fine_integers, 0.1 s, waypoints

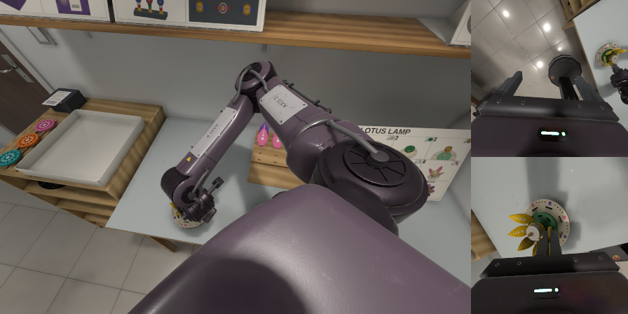R 370 -128 95, 37 -9 -92, -91 -22 -34, 3. L 428 279 422, 0 0 -100, 0 -100 0, 110. Base. Head -45 54. Camera 107 -51 716, 42 -42 -81, -71 -71 0
37034,-12823,9470,-22696,18522,-5252,307,42775,27933,42170,31409,1,-29,11000,0,0,0,-7862,9338

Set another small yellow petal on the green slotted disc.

36905,-12865,8620,-22687,18527,-5211,8,42801,27994,42146,31413,1,-12,11000,9,15,3,-7726,9338
